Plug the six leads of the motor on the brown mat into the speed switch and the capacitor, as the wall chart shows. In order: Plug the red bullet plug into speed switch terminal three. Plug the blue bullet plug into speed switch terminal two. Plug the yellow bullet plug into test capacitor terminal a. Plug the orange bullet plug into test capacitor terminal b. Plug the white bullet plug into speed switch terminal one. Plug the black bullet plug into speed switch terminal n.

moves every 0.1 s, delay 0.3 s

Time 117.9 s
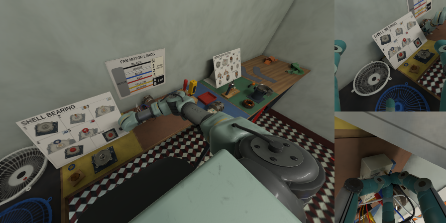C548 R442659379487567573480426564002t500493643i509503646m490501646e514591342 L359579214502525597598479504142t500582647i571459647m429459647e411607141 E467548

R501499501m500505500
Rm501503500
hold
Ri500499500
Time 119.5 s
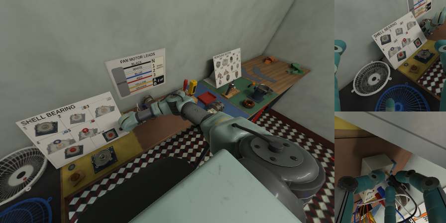C548 R442658378487567573480426564022t500481646i516510647m483509647e515591342 L359579214502525597598479504142t500582647i571459647m429459647e411607141 E467548

R501491502492498499500
R501491503489497498500
R502491504484496497500e503480509
R502492505481495496500
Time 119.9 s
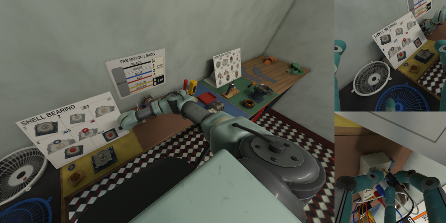C548 R442656379487570570478429567022t500481646i516510647m483509647e515589343 L359579214502525597598479504142t500582647i571459647m429459647e411607141 E467548

R501494505477494496500
R500495505476493496500
R500495505475493496500
R501496505475493495500
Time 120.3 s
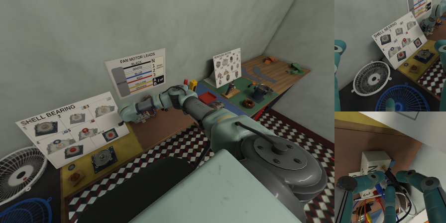C548 R442655380487582555472443578022t500481646i516510647m483509647e517582346 L359578214502525597598479504142t500582647i571459647m429459647e411607141 E467548

R500496505474493495500
R500497505475493496500
R500498504478494497500
R501500503481495497500m500503501
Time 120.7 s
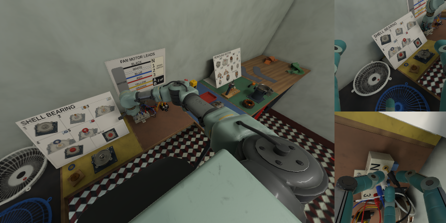C548 R442654381489595530464468588021t500481646i516510647m484508646e515579346 L359578214502525597598479504142t500582647i571459647m429459647e411607141 E467548

R501501501487496498500m500504501
Rm500505501
hold
R502501499m499506501
